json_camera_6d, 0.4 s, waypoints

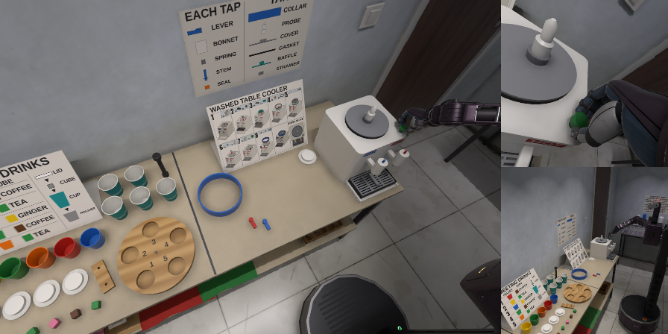R 576 -148 985, -6 52 85, -7 -85 52, 18, tips 12 22 104, 21 53 105, 5 53 105, -8 36 47, -18 35 43. Base. Camera 988, 2 -53 -85
{"arm": {"position": [0.576, -0.148, 0.985], "rotation": [-0.995, 0.029, -0.093, -0.073, -0.853, 0.517], "gripper": 0.018, "thumb": [0.012, 0.022, 0.104], "index": [0.021, 0.053, 0.105], "middle": [0.005, 0.053, 0.105], "ring": [-0.008, 0.036, 0.047], "little": [-0.018, 0.035, 0.043]}, "base": [0.000, 0.000, 0.000]}

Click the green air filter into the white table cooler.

{"arm": {"position": [0.577, -0.145, 0.989], "rotation": [-0.995, 0.029, -0.092, -0.072, -0.853, 0.517], "gripper": 0.003, "thumb": [0.016, 0.042, 0.098], "index": [0.018, 0.041, 0.101], "middle": [0.005, 0.046, 0.102], "ring": [-0.008, 0.035, 0.047], "little": [-0.018, 0.034, 0.044]}, "base": [0.000, 0.000, 0.000]}
